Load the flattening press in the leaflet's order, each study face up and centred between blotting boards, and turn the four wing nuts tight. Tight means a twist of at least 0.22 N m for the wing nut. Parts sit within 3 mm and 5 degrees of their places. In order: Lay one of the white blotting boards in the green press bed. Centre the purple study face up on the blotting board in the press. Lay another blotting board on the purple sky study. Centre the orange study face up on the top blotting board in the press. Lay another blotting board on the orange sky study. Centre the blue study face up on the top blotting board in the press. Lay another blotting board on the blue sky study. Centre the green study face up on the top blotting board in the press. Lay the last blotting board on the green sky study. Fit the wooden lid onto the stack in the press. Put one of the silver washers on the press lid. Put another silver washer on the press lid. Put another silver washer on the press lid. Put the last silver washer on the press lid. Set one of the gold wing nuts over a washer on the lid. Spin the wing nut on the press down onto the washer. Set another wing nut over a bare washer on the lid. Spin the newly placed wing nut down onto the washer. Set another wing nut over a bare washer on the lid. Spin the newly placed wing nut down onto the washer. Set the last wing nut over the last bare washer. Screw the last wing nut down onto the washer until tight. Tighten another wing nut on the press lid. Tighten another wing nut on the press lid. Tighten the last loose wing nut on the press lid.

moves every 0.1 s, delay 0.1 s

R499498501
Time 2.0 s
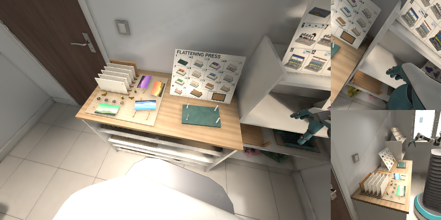C555 R634614308500600500535500594096t515488623i521606624m504606625r487607622l472604602e616597211 E520555

hold
Ri501500500r500489501l500498501
Ri502500500m501500500r500458494l502476507
Rm502500500r502437467l506446496
Rm502500500r503451448l507440468
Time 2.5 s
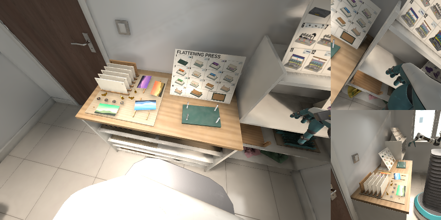C555 R634614308500600500535500594096t515488623i523605624m505606625r487575619l473587608e616597211 E520555

Ri501500500l505464455
Rl501490466
Rl500501485
Rt500501500i500499500m500499500r500501495
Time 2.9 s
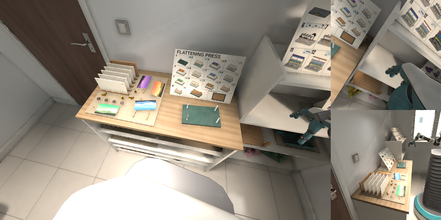C555 R634614308500600500535500594096t515488623i524605624m506606625r490539571l479538564e616597212 E520555

Rt500512501i500485501m500488500l500501497
R498497500i500485501
Rt500514501i500488500m500488500
Rt500512500i500489500m500488500
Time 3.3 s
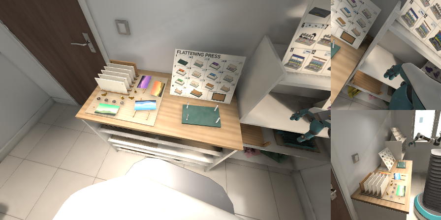C555 R634614307500600500535500594079t515499624i524591625m506595625r490540566l478539560e616597211 E520555

Rt500513500i500488500m500488500
Rt500513500i500488500m500488500
Rt500511500i500488500m500488500
Rt500510500i500488500m500488500
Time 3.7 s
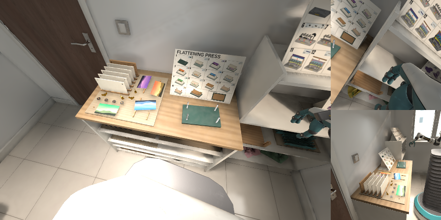C555 R634614307500600500535500594048t515515625i524577625m506580625r490540566l478539559e617597211 E520555

R499498501t500509500i500488500m500488500
R498497502t500509500i500494500m500489500
Rt500509500i500496500m500494500
Rt500504500m500496500
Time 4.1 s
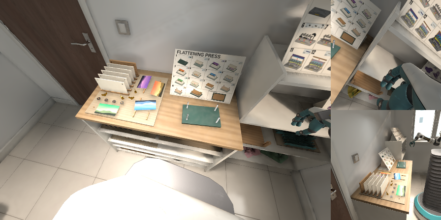C555 R634613308500600500535500594023t515526625i524564626m506565626r490540566l478539559e616597212 E520555

Rt500501500
Rt500506498i500496499m500496498r500500499l501500499
Rt500502500i500499500m500499500r499500500l501500500 E497500
Ri500501500m500501500r500500501 E481497
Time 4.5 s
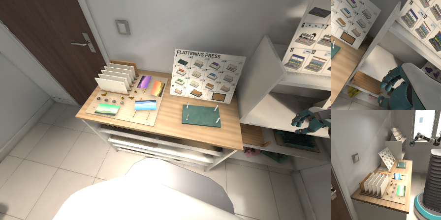C555 R634613308500600500535500594014t515532624i524561625m506561625r490540566l479539559e616597212 E520555

Rr500500501 E453493
Ri500501500 E418488
E387483
E364480
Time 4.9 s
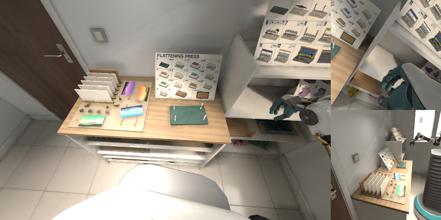C554 R621614326500600500521500598016t515531625i524563625m506563625r490540566l479539559e618598229 E512554

E355479
E360480
E379482
E409486
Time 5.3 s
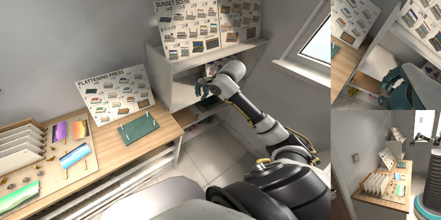C549 R542615376500600500457500590016t515531625i524563625m506563625r490540566l479539559e598599297 E475548

E445492
hold
hold
hold
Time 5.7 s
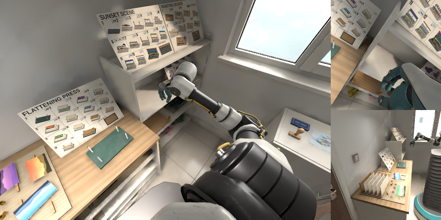C547 R505616381500600500437500577016t515531625i524563625m506563625r490540566l479539559e579600318 E460546

hold
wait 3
B499505503
B498513507
B496521513
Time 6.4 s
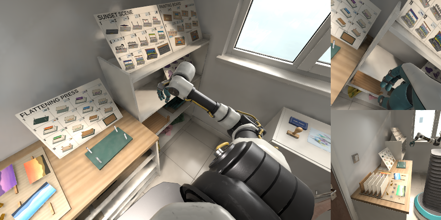C547 R504616380500600500436500577016t515531625i524563625m506563625r490540566l479539559e578600317 E460546

B494529518
B492537522
B491545526
B490551530
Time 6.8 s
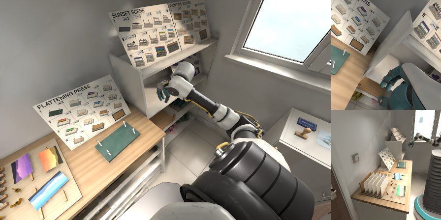C547 R503616380500600500436500577016t515531625i524563625m506563625r490540566l479539559e577601317 E460546

B488555533
B487560536
B487562538
B486564538
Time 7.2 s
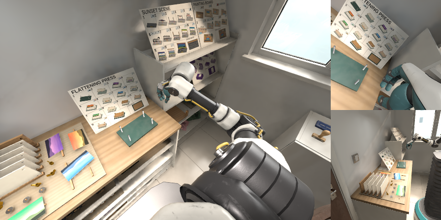C547 R504616380500600500436500577016t515531625i524563625m506563625r490540566l479539559e578600317 E460546

B486564539
B486563538
B487562537
B488558535
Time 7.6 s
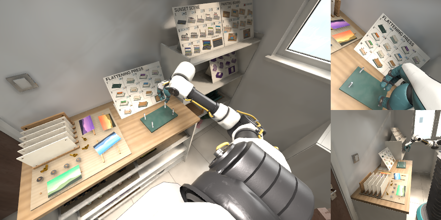C547 R504616381500600500436500577016t515531625i524563625m506563625r490540566l479539559e579600318 E460546

B489555533
B490548529
B491543525
B492535521
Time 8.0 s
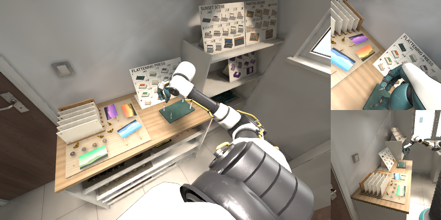C547 R505616381500600500436500577016t515531625i524563625m506563625r490540566l479539559e580600318 E460546

B494528517
B496519512
B498510506
hold
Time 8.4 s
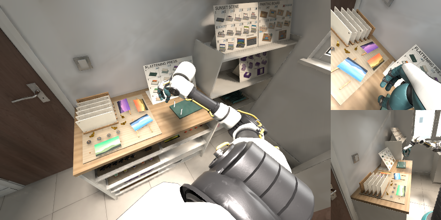C547 R505616381500600500436500577016t515531625i524563625m506563625r490540566l479539559e579599319 E460546

hold
hold
hold
hold
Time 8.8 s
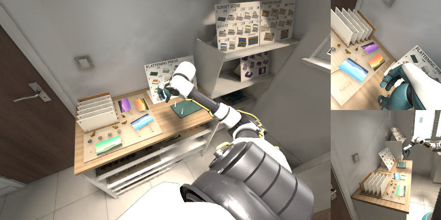C547 R504616381500600499436500577016t515531625i524563625m506563625r490540566l479539559e579599318 E460546

hold
hold
hold
hold
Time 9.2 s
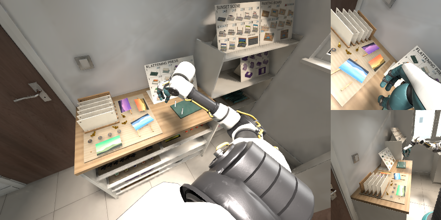C547 R504616381500600500436500577016t515531625i524563625m506563625r490540566l479539559e579600318 E460546

hold
R498498501500501501500
R496498506501503502500
R495499511501504503500
